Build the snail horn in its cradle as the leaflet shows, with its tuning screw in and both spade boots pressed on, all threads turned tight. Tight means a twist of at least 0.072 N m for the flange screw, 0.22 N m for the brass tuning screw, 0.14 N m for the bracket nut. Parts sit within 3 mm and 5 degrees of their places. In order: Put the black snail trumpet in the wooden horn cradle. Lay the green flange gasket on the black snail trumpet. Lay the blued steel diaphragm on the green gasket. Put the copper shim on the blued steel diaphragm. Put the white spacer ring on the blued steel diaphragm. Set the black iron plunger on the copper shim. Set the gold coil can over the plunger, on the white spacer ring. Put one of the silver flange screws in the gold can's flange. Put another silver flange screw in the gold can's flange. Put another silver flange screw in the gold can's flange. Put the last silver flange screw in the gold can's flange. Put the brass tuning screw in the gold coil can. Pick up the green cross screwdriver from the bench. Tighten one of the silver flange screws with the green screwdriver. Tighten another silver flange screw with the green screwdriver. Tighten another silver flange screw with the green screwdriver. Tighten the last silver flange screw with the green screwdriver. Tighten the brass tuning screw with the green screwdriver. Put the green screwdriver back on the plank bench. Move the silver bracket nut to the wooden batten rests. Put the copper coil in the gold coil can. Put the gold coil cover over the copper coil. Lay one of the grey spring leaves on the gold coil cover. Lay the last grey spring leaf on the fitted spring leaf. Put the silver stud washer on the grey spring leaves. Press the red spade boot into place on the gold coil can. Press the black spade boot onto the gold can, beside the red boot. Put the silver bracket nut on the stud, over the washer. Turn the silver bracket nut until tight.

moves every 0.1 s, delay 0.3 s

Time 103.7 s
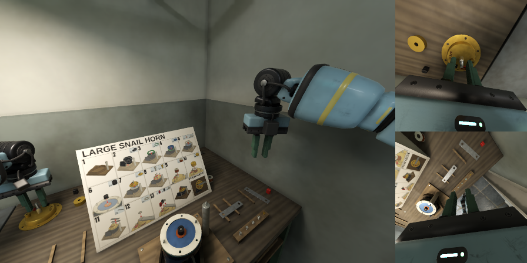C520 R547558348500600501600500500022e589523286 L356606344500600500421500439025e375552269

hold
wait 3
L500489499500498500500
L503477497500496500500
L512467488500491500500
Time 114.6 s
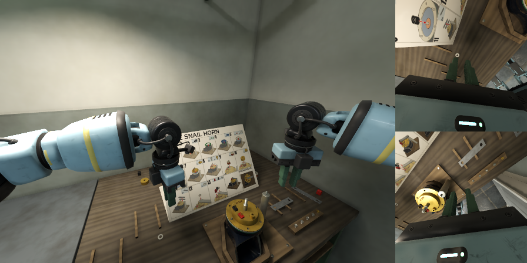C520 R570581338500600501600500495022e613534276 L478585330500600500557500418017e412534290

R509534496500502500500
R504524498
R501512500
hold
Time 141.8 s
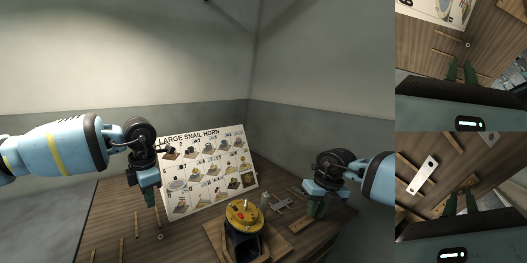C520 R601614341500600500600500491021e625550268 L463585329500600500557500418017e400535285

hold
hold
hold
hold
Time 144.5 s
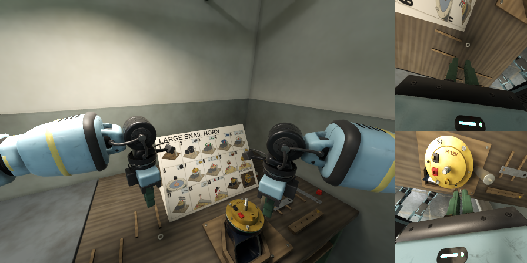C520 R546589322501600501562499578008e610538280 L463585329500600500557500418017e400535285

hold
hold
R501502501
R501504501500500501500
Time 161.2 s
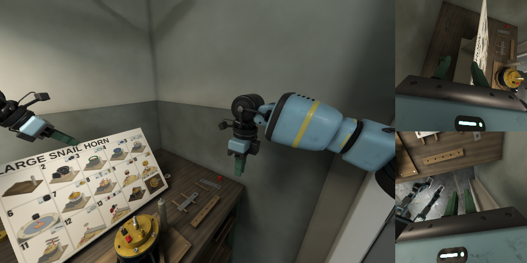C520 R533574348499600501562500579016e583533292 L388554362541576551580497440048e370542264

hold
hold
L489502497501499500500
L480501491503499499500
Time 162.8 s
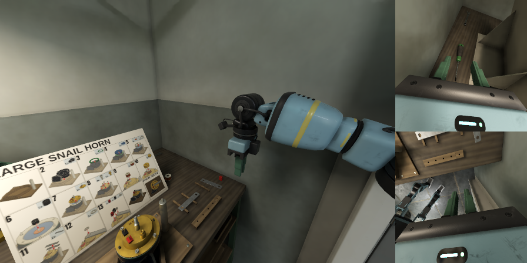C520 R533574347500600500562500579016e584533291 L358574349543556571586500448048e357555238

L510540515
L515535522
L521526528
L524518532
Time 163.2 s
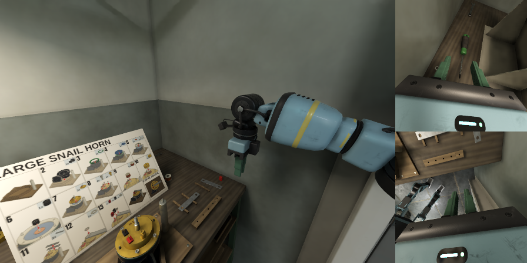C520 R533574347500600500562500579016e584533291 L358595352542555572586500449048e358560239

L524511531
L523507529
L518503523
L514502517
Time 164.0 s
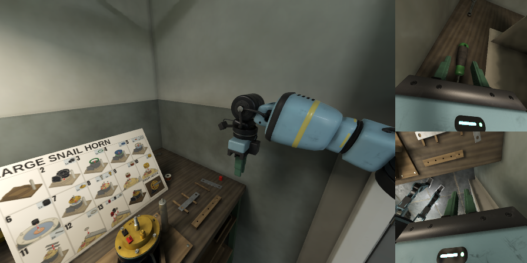C520 R533574347500600500562500579016e584533291 L373605373542555572586500449048e368566258

L500503498501501500500
L500507496
L500512497500501499500
L500514499
L500516500
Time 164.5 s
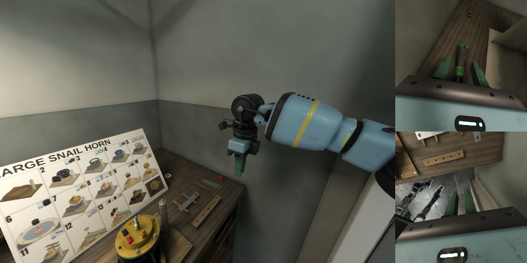C520 R533574347500600500562500579016e584533291 L374605373543554572586500449048e368567259

L500514500
L500510500
L500507500
hold
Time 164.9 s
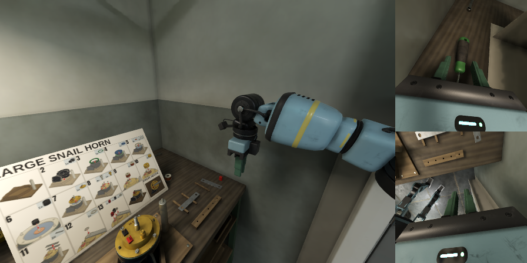C520 R533574347500600500562500579016e584533291 L374611372544554572586500448048e369570259

hold
L500500500500500500460
L500500500500500500460
L500500500500500500460
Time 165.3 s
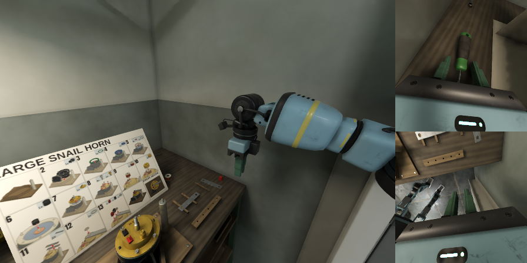C520 R533574347500600500562500579016e584533291 L374614372544554572586500448048e369571259

L500501500500500500472
hold
hold
L498489497
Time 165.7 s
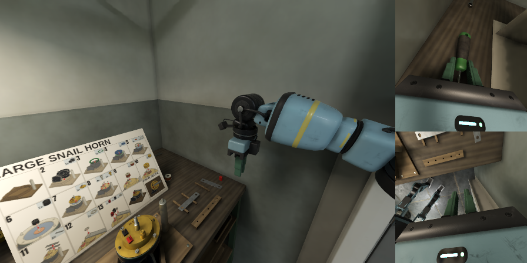C520 R533574347500600500562500579016e584533291 L374614372544554572586500448026e369571259

L494477492
L484471480
L475475468
L469481461
L468486458
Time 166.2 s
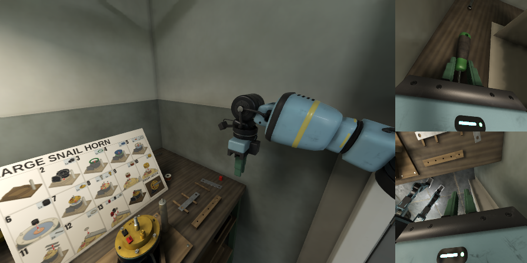C520 R533574347500600500562500579016e584533291 L372610370544554572586500448026e367569257

L468489457
L468489457
L469489456
L471488456
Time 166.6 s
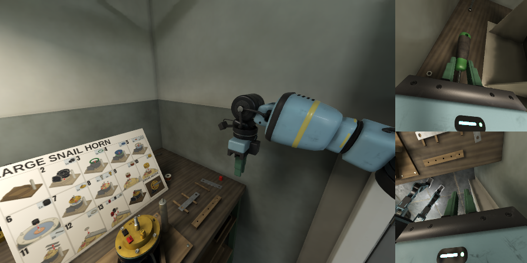C520 R533574347500600500562500579016e584533291 L360601355544554572586500448026e359564242

L473486454
L478485452
L484483451
L491482450e500483456
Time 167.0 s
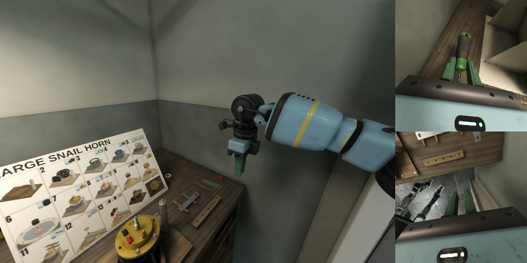C520 R533574347500600500562500579016e584533291 L347596335544554572586500448026e354558226

L500480450e504484452
L510479451e508484449
L520479455
L528478458
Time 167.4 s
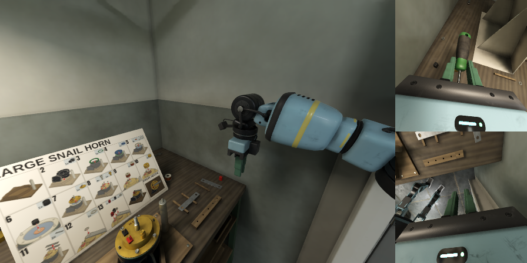C520 R533574347500600500562500579016e584533291 L340588311543554572586500449026e354549202

L534478463
L539478468500501500500
L544478472501505498500
L547479475502509495500
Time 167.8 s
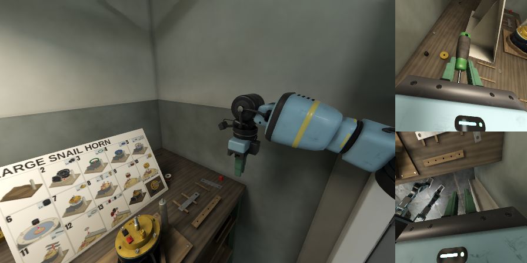C520 R533574347500600500562500579016e584533291 L348580294543554572586500449026e358543186

L549479478502512492500
L551478481503513491500
L553478484503514491500
L555479486503515491500
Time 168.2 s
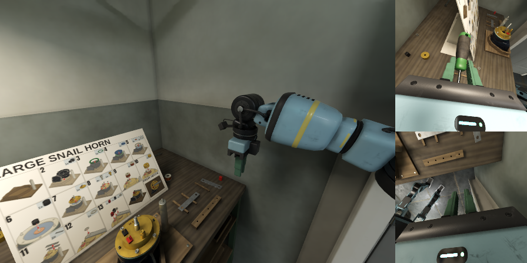C520 R533574347500600500562500579016e584533291 L366571281549551570582498443026e366538171

L556480490503515490500
L556481493504514490500e495513504
L555483496504514491500e491513510
L556484499504514491500e487512519
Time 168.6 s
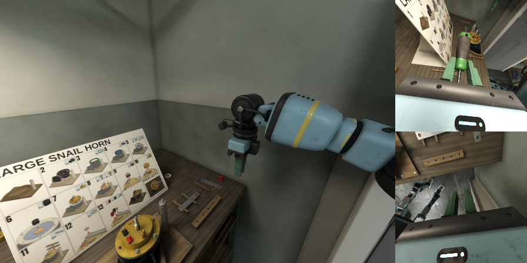C520 R533574347500600500562500579016e584533291 L389562274568541560569491428026e369540166

L555485502503514491500
L556487505503514491500
L555488508504514491500
L553489510504514491500
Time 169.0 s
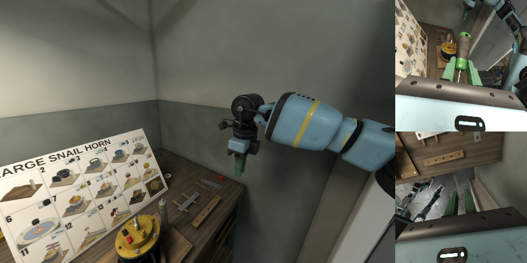C520 R533574347500600500562500579016e584533291 L416554272586526544548487413026e363546173

L553491512503513490500
L552492514503513490500
L551493516503513491500
L551494518504514491500
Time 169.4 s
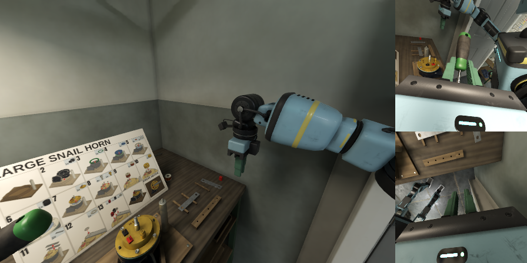C520 R533574347500600500562500579016e584533291 L437550275595514528529487405026e357549189

L550495520504513491500
L550496522503513491500
L549497523503513491500e528516577
L547497523503513491500
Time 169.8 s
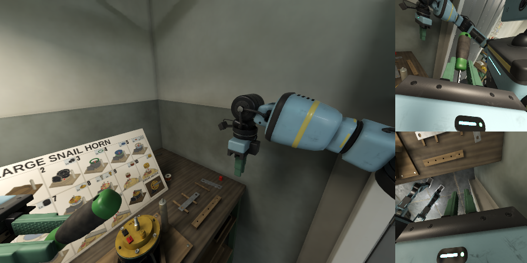C520 R533574347500600500562500579016e584533291 L460546282600500507507489401026e353554221

L543498522503512492500
L538499520503511493500
L530500517502508494500
L521500512501506495500
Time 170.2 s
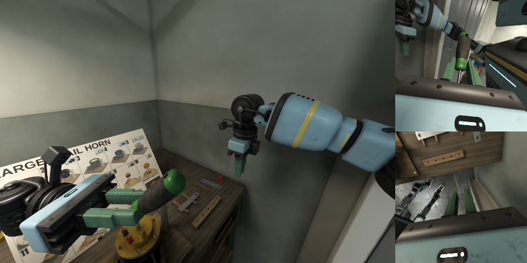C520 R533574347500600500562500579016e584533291 L481545291598487486486495401026e365561254

L511500506
L504500502
hold
hold
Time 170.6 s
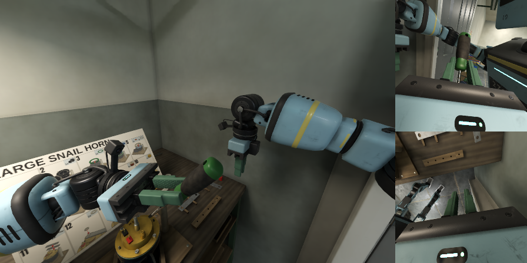C520 R533574347500600500562500579016e584533291 L494545299594479473472500404026e379568271

B500500501
B499501508
B498503522
B496505538
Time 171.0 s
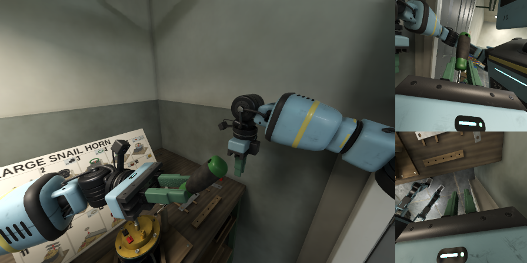C520 R533574347500600500562500579016e584533291 L495545299594479472472500404026e380568273

B494506551
B493507561
B492508568
B492508571
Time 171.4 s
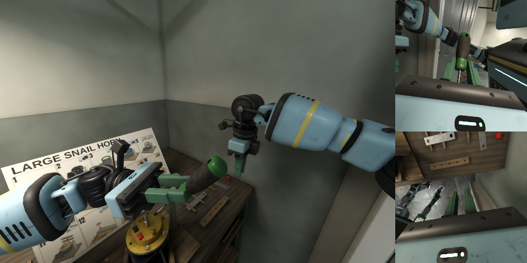C520 R533575347500600500562500579016e584533291 L495545299594479472472500404026e380568272

B492508569
B493508563
B494507554
B495505542
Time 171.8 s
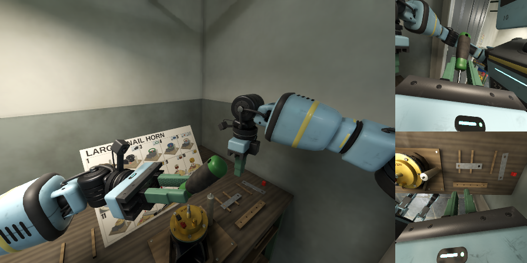C520 R533574347500600500562500579016e584533291 L495545299594479472472500404026e380568272

B497503528
B499501512
hold
hold
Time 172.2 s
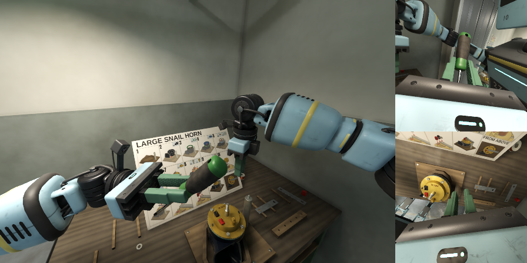C520 R533574347500600500562500579016e584533291 L495545299594479472472500404026e381568273

hold
hold
R499486499502498503537 L501509502
R500472499504496505500 L502517504501501501500
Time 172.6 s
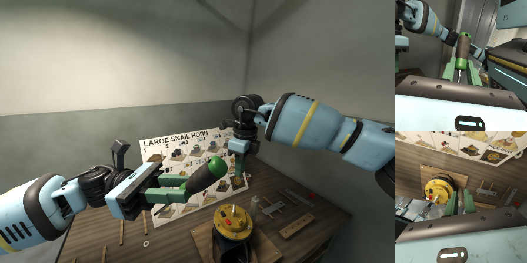C520 R533575347500600500562500579016e584533291 L495545299594479472471500404026e380568272

R501458495506495508500 L502513503
R501450489507494510500
R501447481508493512500 L500501500
R501450472508493512500
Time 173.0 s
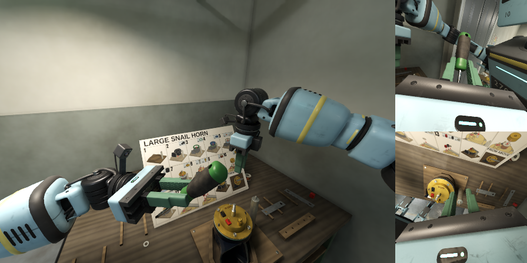C520 R533569347496600503559500580031e586531290 L496548300594479471471501404026e381570273

R500457464507493512500 L500500500
R496464457507492513500
R490472452506492513500e531498479
R484478448506493513500
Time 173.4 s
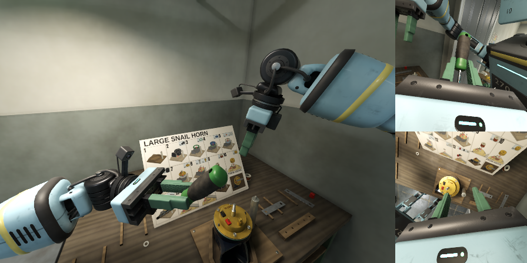C520 R534545337476596514550499586053e600524281 L496550301594480471471501404026e381570273

R476485448505493513500
R470491450505492513500
R466495457504493512500
R466498465503494511500
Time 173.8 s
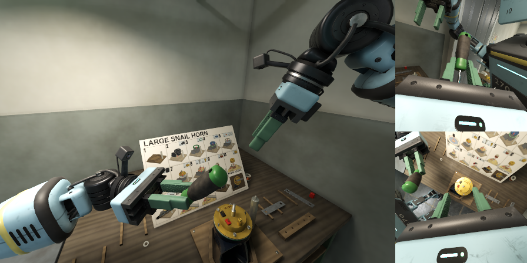C520 R530534319459589520542499591053e610523275 L496550300594480471471501404026e381570273

R471500475502495509500
R479501485501496507500e498501502
R489501493
hold
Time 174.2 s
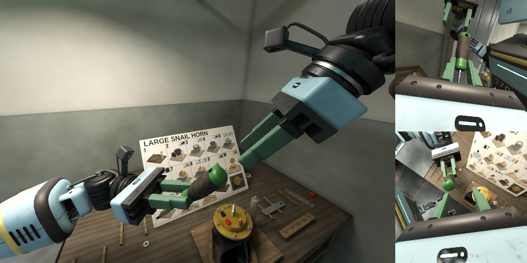C520 R516531300442579521532499595053e613525273 L496549300594480471471501404026e381570273

hold
hold
hold
R498507500
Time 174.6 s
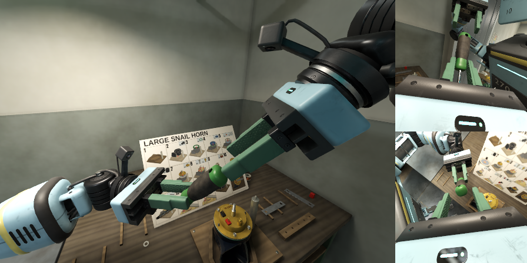C520 R511531296437575519529500596053e613525273 L496549300594480471471501404026e381570273

R496513500
R490518503
R485519505
R482521505
R482520505
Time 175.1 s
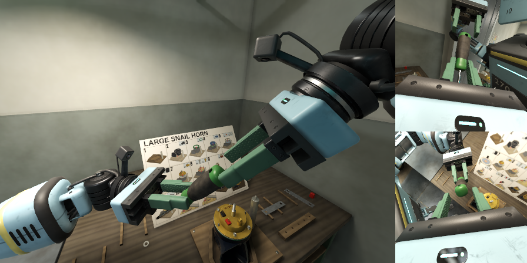C520 R509535296437575519529500596053e613526274 L496549300594480471471501404026e381570273

R487516504
R491511503
R496505502
hold
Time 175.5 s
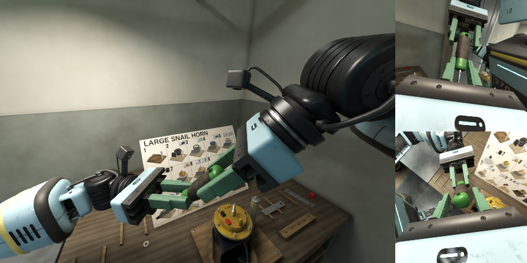C520 R502543298437575519529500596053e609529278 L496549300594480471471501404026e381570273

R500500500
R500500500500500500460
R500500500500500500460
R500500500500500500460
R500500499500500500463
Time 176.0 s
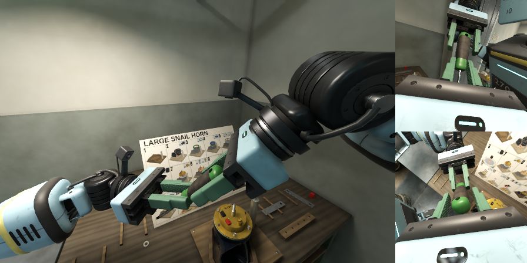C520 R500545299437575519529500596053e607530279 L496549300594480471471501404026e381570273

hold
hold
R500500500
hold
hold
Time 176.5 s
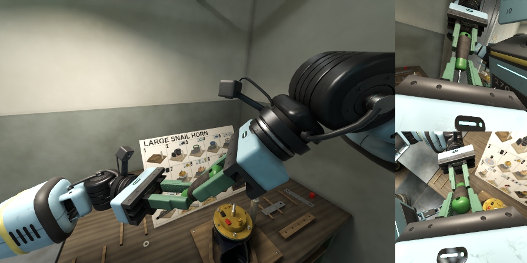C520 R500545299437575519529500596033e607530279 L496549300594480471471501404026e381570273

L500500500500500500520
hold
hold
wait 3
L492502502
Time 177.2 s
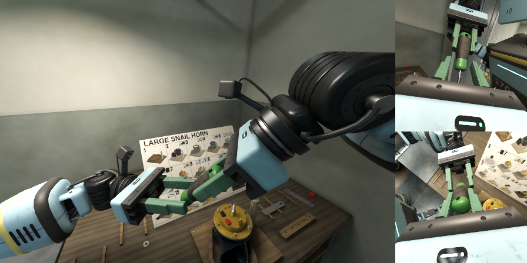C520 R500545299437575519529500596033e607530279 L496549300594480471471501404046e381570273

L484504505
L476505508
L472506509
L469507510e487497487
R500499501500498500500 L469507510
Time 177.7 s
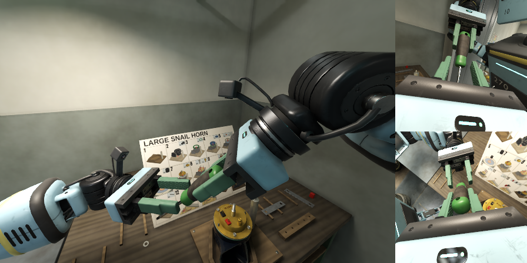C520 R500545299437575519529500596033e607530279 L491551302594480471471501404046e380571271

R498494505500490497500 L471506509
R496489509499480493500 L475506509499500500500
R496488517499471490500 L480504507
R497491525500465488500 L487503504
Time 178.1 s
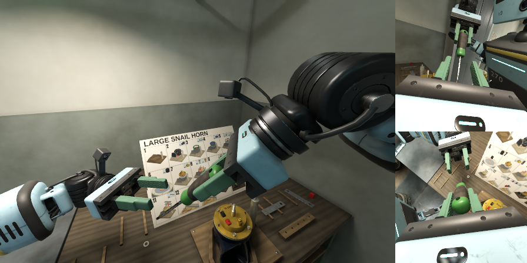C520 R500545299437576517526500596033e607530280 L478554306594480471471501404046e374570266

R501494529502463488500 L493502503
R506496532505462488500
R511499533507461488500
R516502532508462489500
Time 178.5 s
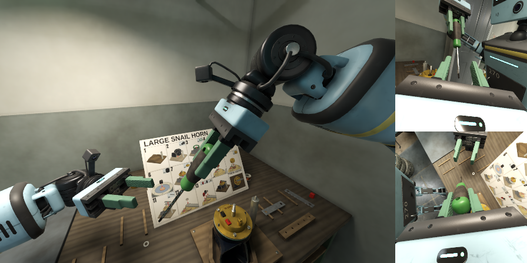C520 R499541308448585490481500598033e594530287 L470555308594479471471500404046e372571263

R521503531509463490500e463486500
R526505528511463491500e477478494
R530507526513463492500e489474491
R534510524514461494500e504478490
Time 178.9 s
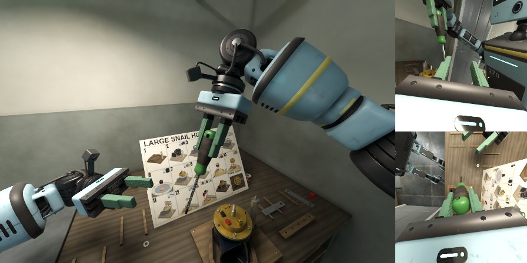C520 R504541321473593475431499572033e573527291 L470555309594479471471500404046e372571263

R536514522515458496500e519487492
R532520517515459498500e531499496
R523525511513463499500e534509498
R513522505509474500500e526510500
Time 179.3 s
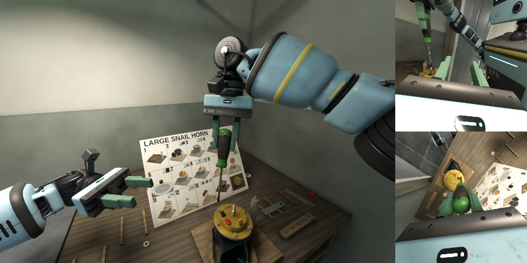C520 R517544332495599484403499522033e568518288 L470555309594479471471500404046e372571263

R504515502
R500507500
R499503500
R500500500
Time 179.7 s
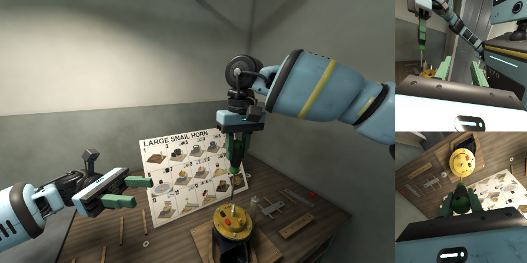C520 R526554336500600500403500476033e580520287 L470555309594480471471500404046e372571263

hold
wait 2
R500503500
R500507499
R500510499
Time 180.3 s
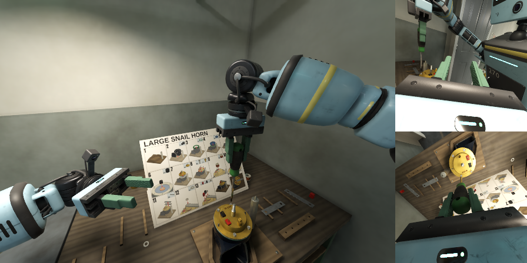C520 R526555336500600499403500476033e581521287 L470555309594480471471500404046e372571263

R500509500500504501500
R500506500500518501500
R500502499500533500500
R500502500499547500500e500494497 L500500500
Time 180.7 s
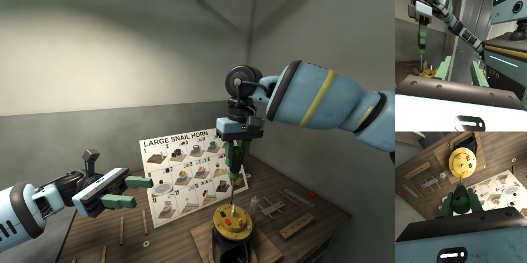C520 R526559336500600500403500477033e582522288 L470555309594480471471500404046e372571263

R500502500499556500500
R500502500499560500500
R500503500499560500500e499491496
R500503500499561500500
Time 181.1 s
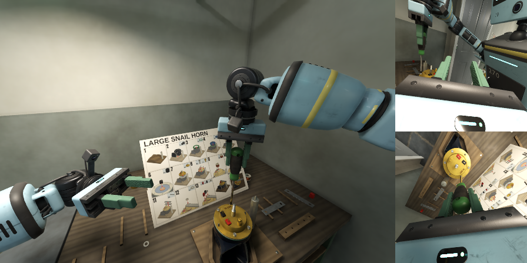C520 R526559336499600500405499531033e583521287 L470555309594479471471500404046e372571263

R500503500499560500500
R500503500499560500500
R500503500499561500500e496490496
R500503500499561499500
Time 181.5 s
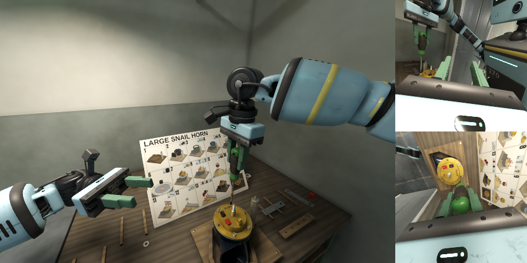C520 R526559336499600501465499594033e583517285 L470555309594480471471500404046e372571263

R500503499499560499500
R500503500499561500500
R500503500499560500500e495489494
R500503500499560500500
